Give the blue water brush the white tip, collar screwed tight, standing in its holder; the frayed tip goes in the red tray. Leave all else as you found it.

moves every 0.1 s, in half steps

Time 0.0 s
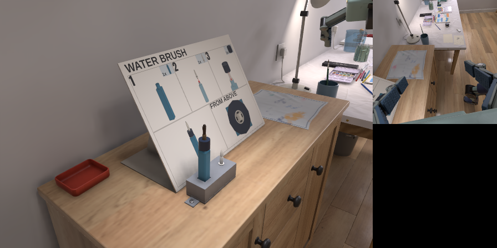C527 R598532407540562567590488457138e636431352

hold
B502502502
B508508506
B515516512
B522524518
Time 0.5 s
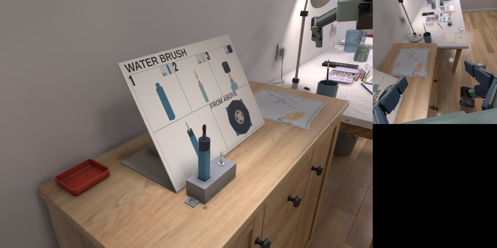C527 R590532405538562568591488460138e631431351

B527529523
B531532525
B531532525
B529531525
B526527522
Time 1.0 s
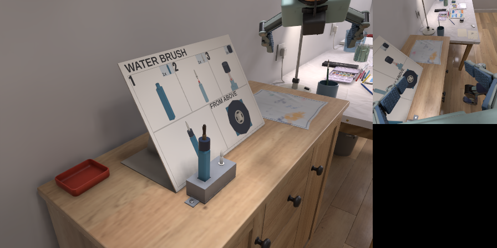C527 R560532397532562571594488468138e607431348

B520521516
B513514511
B505506505
hold
hold
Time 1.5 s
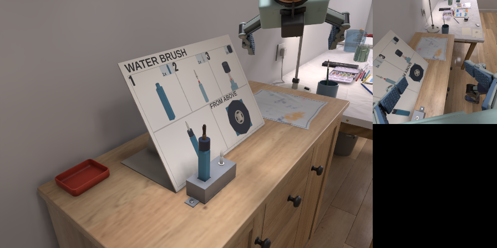C527 R553532394530562572595488471138e598431345

hold
hold
hold
R500506500
R500516500e500516500
R500528500e502530499
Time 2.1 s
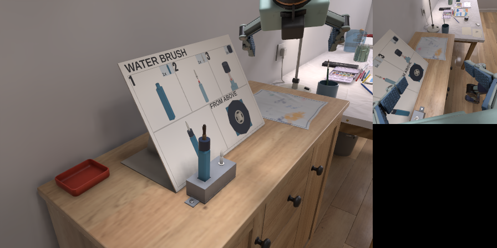C527 R552534394530562572595488471138e598432346

R500536500e502540499
R500544500e498542501
R500554500e492544501
R500550500e494542500
R500538500e500540500
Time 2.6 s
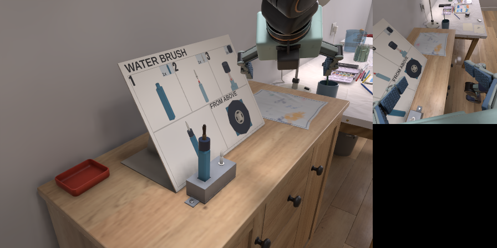C527 R552546394530562572595488471138e597444346

R500538500e503540501
R500540500e502542499
R500542500e500542500
R500542500e500540500
R500540500e500540500
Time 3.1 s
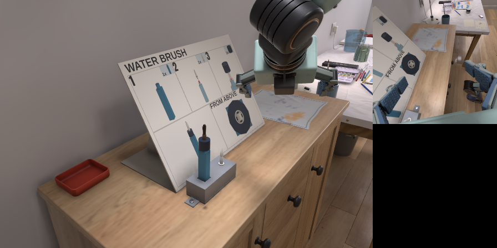C527 R552557394530562572595488471138e597455346

R500540500e502540499
R500538500e502540499
R500542500e500542500
R500542500e500542500
R500540500e502542499
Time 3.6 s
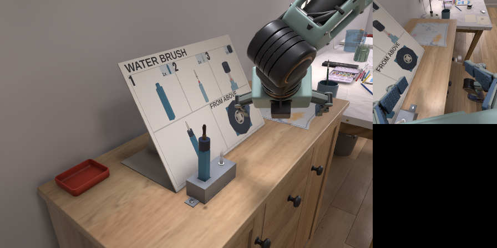C527 R552569394530562572595488471138e597466346

R500540500e503542501
R500538500e503542501
R500532500e506540500
R500524500e508530499
hold
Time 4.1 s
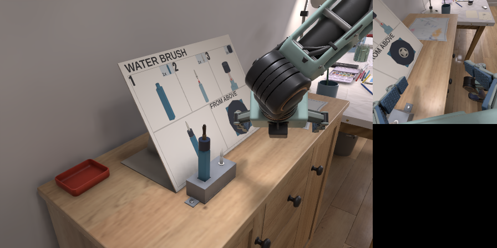C527 R552578394530562572595488471138e598477346

R500502500
hold
hold
hold
R484490491505530535460
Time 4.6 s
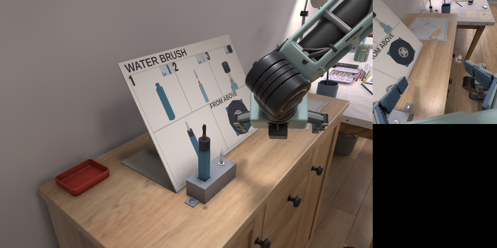C527 R552578394530563572594491468138e598477346

R467478480507560570460
R460472479509572580460
R460472479508576578460
R460472479505580575460
R460472479503584571460
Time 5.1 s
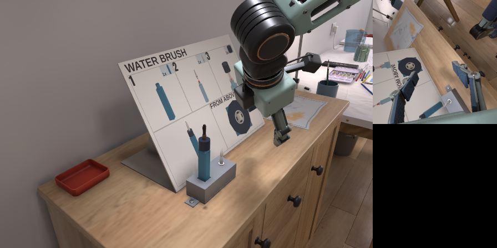C527 R541570388524579556535547419083e603475345

R460472479502586568460
R460472479502588563464
R462472478499592560500
R459474477498594556500
R460472479496596553500
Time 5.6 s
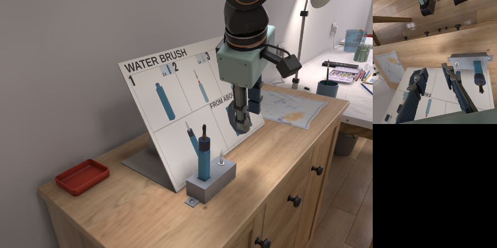C527 R531562382516591538437540433040e604475346

R460472479495596549500
R460474479493598543500
R459474477491602540500
R460476479489604534500
R460476479486602531500
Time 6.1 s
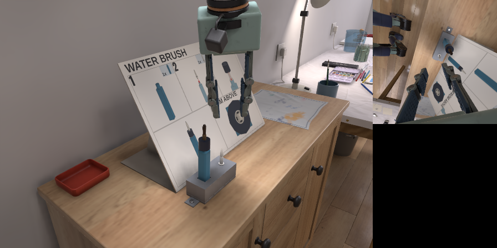C527 R520555375509598518401506516040e600476346

R459476477485604527500
R459478477483604523500
R462488478483596517500
R470498483485580512500
R481502490492548507500
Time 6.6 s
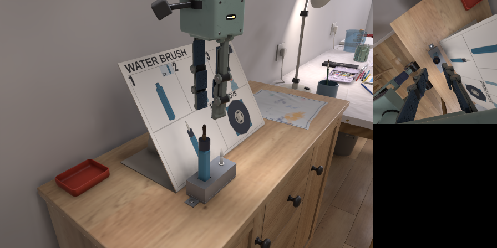C527 R510551370501600501447500585040e595478347

R494500496497516503500
hold
hold
hold
hold
R498524505
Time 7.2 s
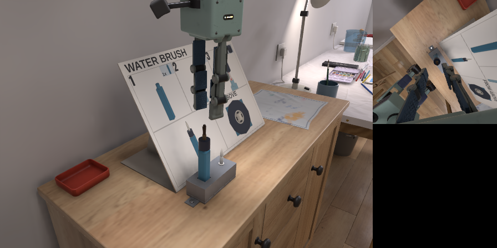C527 R510552369500600500449500586040e595478347

R495548508
R492558507
R495556504
R499550503
R500542500
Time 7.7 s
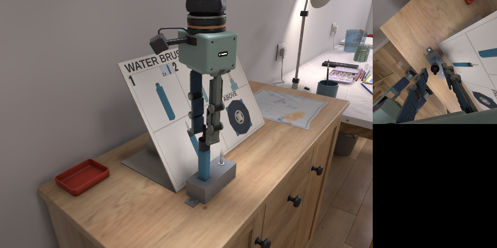C527 R508566371500600500449500586040e592480348

R500532500
R500524500
R500512500
R500504500
hold
hold
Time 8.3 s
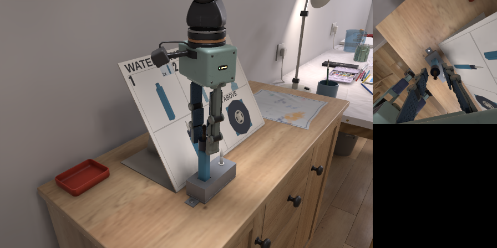C527 R508571371500600500449500586040e591480348

R500500500500500500460
hold
hold
hold
hold
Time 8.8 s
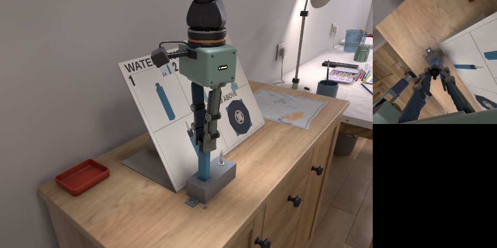C527 R508571371500600500449500586022e591480348

hold
R500500500500492500500
R500500500500454500500
R500500500502412499500
R500500500502394499500
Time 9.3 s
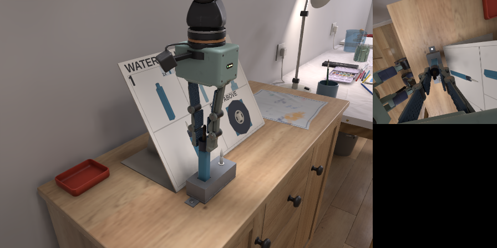C527 R508571371500600500417500557021e591480349

R500500500500392500500
R500500500499388498500
R500500500501386497500
R500500500502388499500
R500500500500390500500
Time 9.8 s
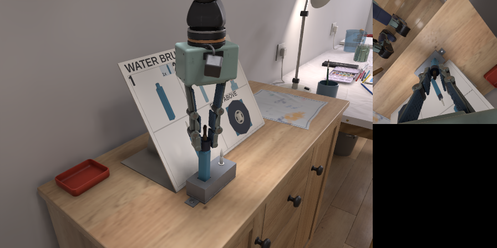C527 R508571371500600500410500457021e592480352

R500500500500388500500
R500500500502390499500
R500500500502390499500
R500500500501388497500
R500500500499388498500
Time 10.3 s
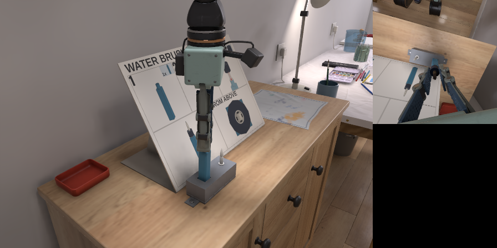C527 R508570371500600500491500400021e593480356

R500500500500390500500
R500500500500388500500
R500502500502388499500
R500502500502388499500
R500502500500388500500
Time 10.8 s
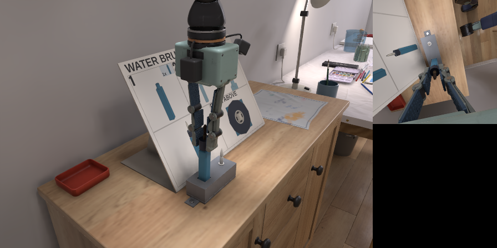C527 R509570371500600500582500442021e594480359

R500502500500390500500
R500502500502388499500
R500502500502388499500
R498502501500390500500
R498502501500388500500
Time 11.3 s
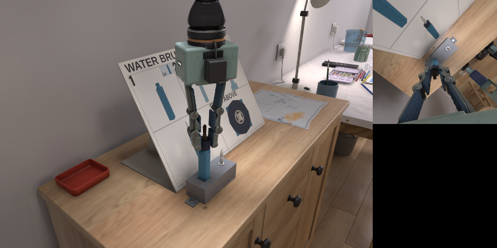C527 R508570371500600500591500542021e594481363

R500502500500398500500
R500502500500434500500
hold
hold
hold
R499502498500500500510
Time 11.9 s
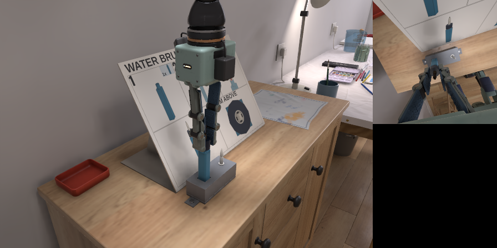C527 R509570371500600500568500574021e594482366

hold
hold
hold
R500500500500526500500
R500500500500570500500
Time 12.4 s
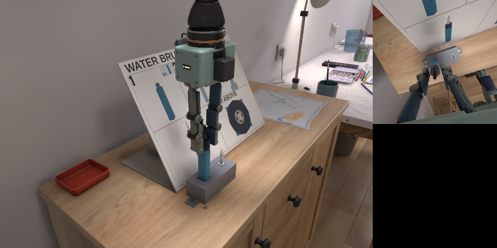C527 R508571371500600500573500568032e594482365

R500498500500600500500
R500498500501610502500
R500500500501612502500
R501500502498610501500
R500500500498612501500
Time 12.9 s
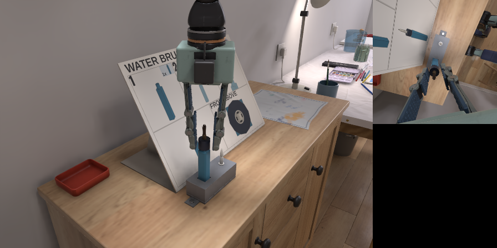C527 R508571371500600500597500477031e594481361

R500500500500612500500
R499500498500612500500
R499500503500610500500
R500498500499610503500
R500500500499610503500
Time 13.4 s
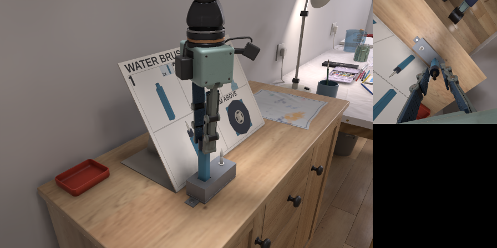C527 R508570371500600500528500404032e593480357

R500500500500610500500
R500500500500612500500
R500500500498610501500
R500500500498612501500
R500500500500610500500
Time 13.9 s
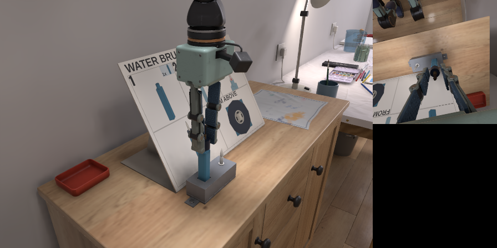C527 R508570371500600500431500427032e592480354

R500500500500612500500
R500500500499610503500
R501500502499610503500
R500498500500610500500
R500500500500610500500
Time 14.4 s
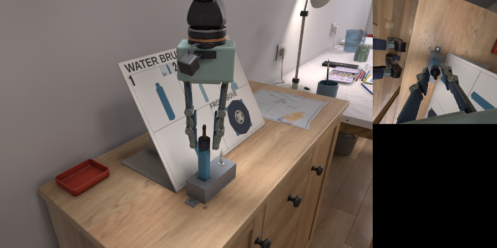C527 R508570371500600500403500523032e592480350

R500502500500610500500
R500500500498610501500
R500500500498588501500
R500500500500540500500
hold
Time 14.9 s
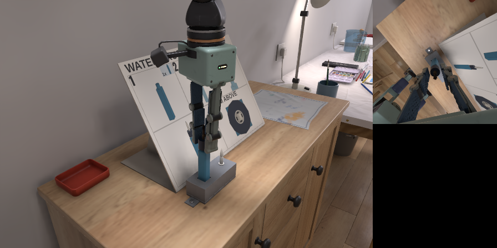C527 R508570371500600500449500586032e591480348

hold
hold
R500500500500500500468
hold
hold
hold
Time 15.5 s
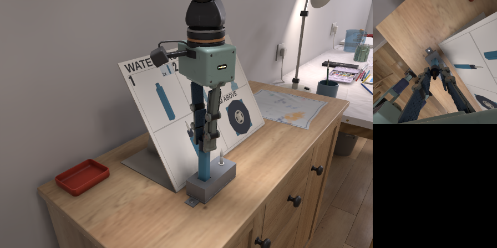C527 R508570371500600500450500586023e591480348

hold
hold
R500500500500474500500
R500500500500430500500
R500500500500400500500
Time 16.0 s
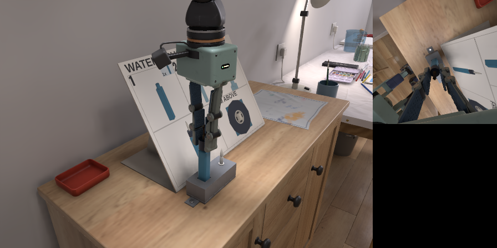C527 R508570371500600500431500572023e591480349

R500500500500390500500
R500500500500390500500
R500500500500388500500
R500500500500388500500
R500500500500390500500
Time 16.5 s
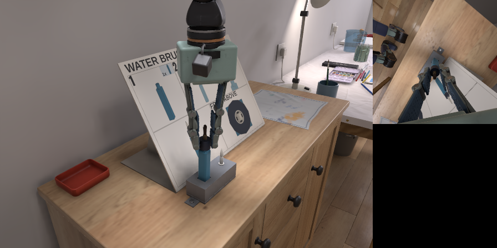C527 R508570371500600500403500476023e592480352

R500500500500390500500
R500500500500388500500
R500500500502390499500
R499500498502388499500
R500500500500390500500
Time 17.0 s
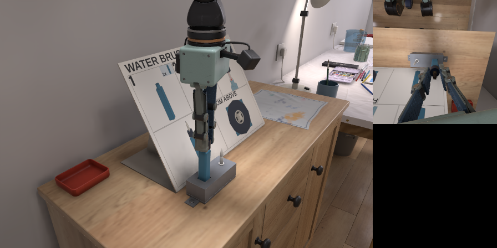C527 R508570371500600500471500404023e593480355

R500500500500388500500
R500500500500388500500
R500500500501390497500
R500500500501390497500
R500500500500390500500
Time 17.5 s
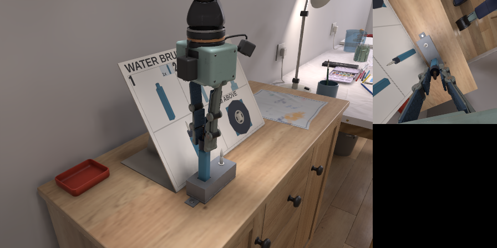C527 R508570371500600500568500427023e593480359

R500500500500388500500
R500500500500390500500
R500500500502390499500
R500500500502390499500
R500500500500390500500
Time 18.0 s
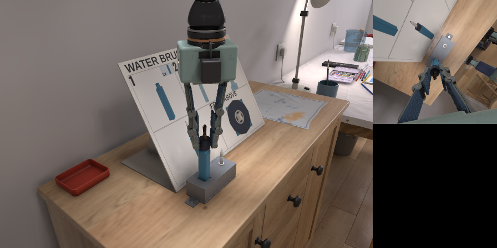C527 R508570371500600500598500521023e594481363

R500502500499388498500
R500502500500414500500
R499502498500458500500
hold
hold
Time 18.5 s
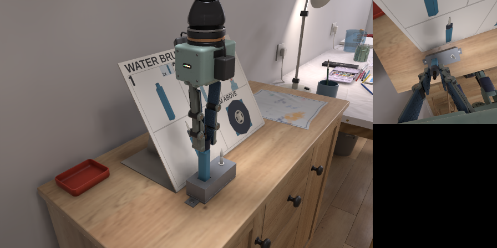C527 R508570371500600500567500574023e594482366

R500502500500500500510
R500502500500500500509
hold
hold
R500498500500508500500
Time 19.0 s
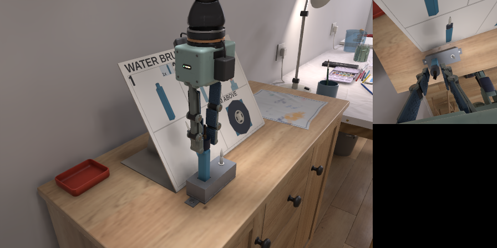C527 R508570371500600500567500574032e594482366

R500498500500548500500
R500500500500588500500
R500500500501606502500
R500500500499612503500
R500498500498612501500
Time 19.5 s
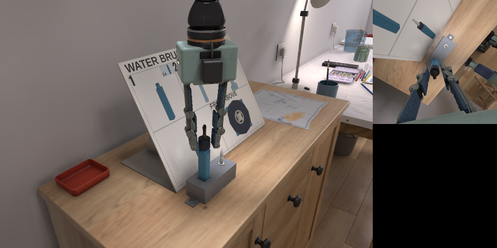C527 R508570371500600500600500507032e594481362

R500500500498610501500
R500500500500608500500
R500500500500610500500
R498500501500610500500
R500500500498610501500
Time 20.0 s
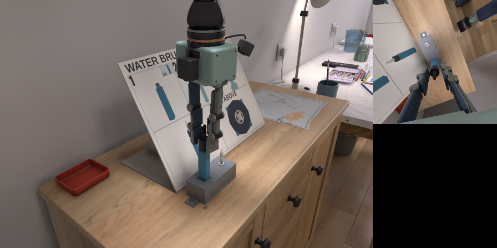C527 R508570371500600500556500417032e593480358

R500498500498610501500
R500498500500612500500
R500500500500610500500
R500500500501612502500
R500500500501612502500
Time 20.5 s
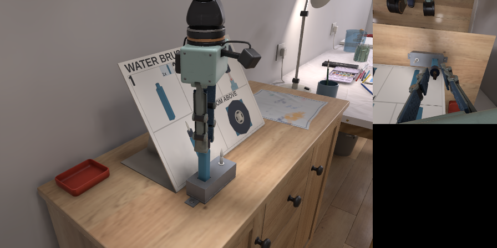C527 R508570371500600500457500410032e593480355

R500500500498610501500
R500500500498610501500
R500500500498610501500
R500500500500610500500
R501500502500612500500
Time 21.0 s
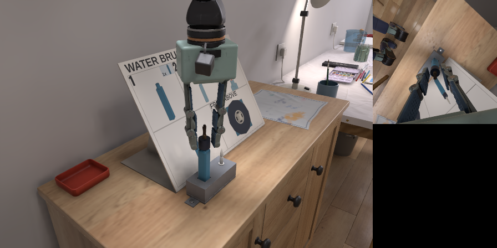C527 R508570371500600500400500492032e592480351

R500500500500610500500
R500500500501610502500
R500500500501612502500
R500500500498604501500
R500500500498562501500
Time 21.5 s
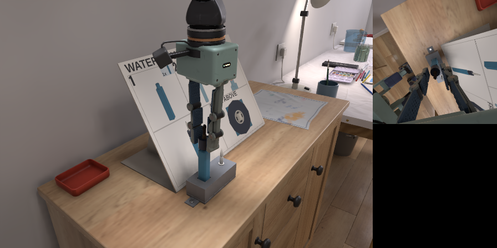C527 R508570371500600500441500581032e591480348

R500500500500522500500
hold
hold
R500500500500500500468
hold
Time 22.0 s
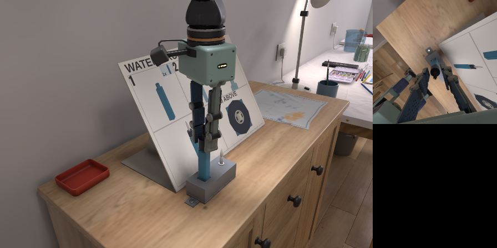C527 R508570371500600500450500586031e591480348

hold
hold
hold
hold
R500500500500492500500
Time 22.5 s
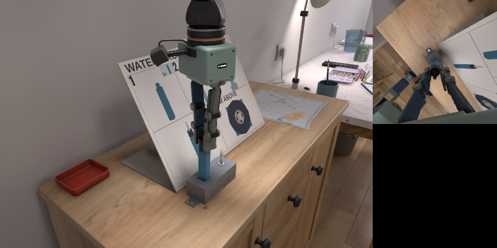C527 R508570371500600500450500586022e591480348

R500500500500454500500
R500500500500412500500
R500500500500392500500
R500500500502388499500
R500500500502390499500
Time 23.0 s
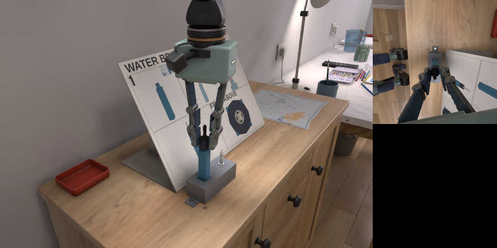C527 R508570371500600500404500529022e592480350

R500500500500388500500
R500502500500388500500
R500502500500388500500
R500502500502388499500
R500502500502390499500
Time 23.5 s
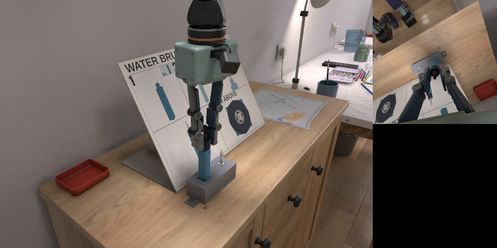C527 R508570371500600500427500432022e593480353

R500502500501388497500
R500502500499388498500
R500502500500390500500
R500502500500390500500
R500502500502390499500
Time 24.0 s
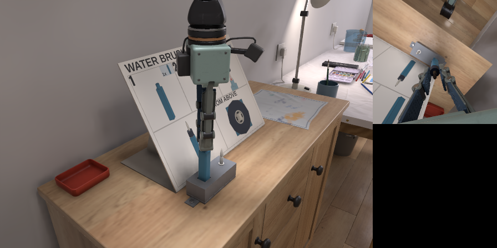C527 R508570371500600500523500403022e593480357

R500502500502390499500
R500502500502390499500
R500502500501390497500
R500502500501388497500
R500502500500390500500
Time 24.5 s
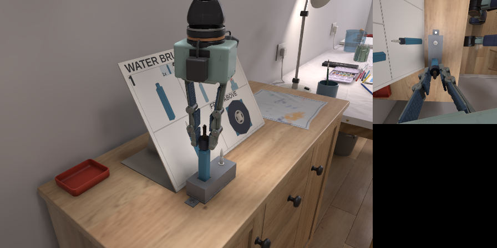C527 R508570371500600500596500471022e594481360

R500502500500390500500
R500502500500388500500
R500502500500390500500
R500502500500398500500
R500502500500434500500
